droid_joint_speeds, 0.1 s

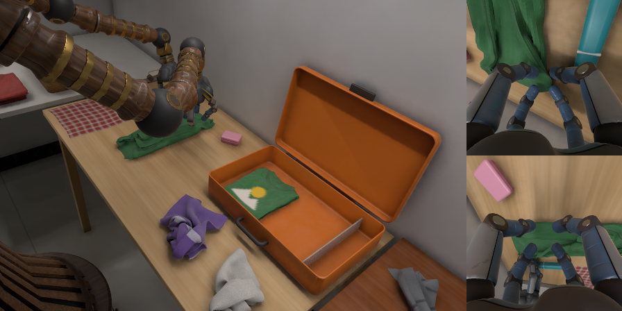R joints 18 47 -74 76 44 -81 -86, 742 39 129, 14 14 -98, -72 69 0, 48, tips 0 -34 178, 32 0 178, 0 33 177, -34 0 177. L joints 30 54 -70 34 80 -66 -40, 825 284 38, 7 -41 -91, -82 50 -29, 34, tips 0 27 179, 27 0 179, 0 -27 179, -27 0 179. Torso joints 500. Base. Camera 101 -931 850, 52 59 -61, 79 -61 8

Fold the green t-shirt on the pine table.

[0.01, -0.03, -0.07, 0.16, -0.04, -0.22, 0.12, 0.82, 0.000, 0.059, -0.026, -0.084, 0.000, -0.029, 0.000, -0.083, -0.029, 0.091, 0.000, -0.039, -0.08, -0.02, 0.02, 0.03, -0.04, 0.03, 0.10, 0.82, 0.000, 0.000, 0.000, 0.000, 0.000, 0.000, 0.000, 0.000, 0.000, 0.000, 0.000, 0.000, 0.000, 0.000, 0.000, 0.00]
